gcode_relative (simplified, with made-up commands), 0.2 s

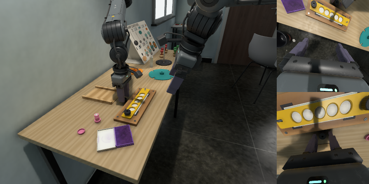R 478 -46 29, -1 0 -100, 75 67 0, 38. L 361 153 166, 13 -33 -94, -65 -74 17, 94. Base. Camera 677 531 408, -37 -78 -51, -89 45 -4

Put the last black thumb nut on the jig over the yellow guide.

T1 G91 G1 X-0.3 Y-0.1 Z-9.5
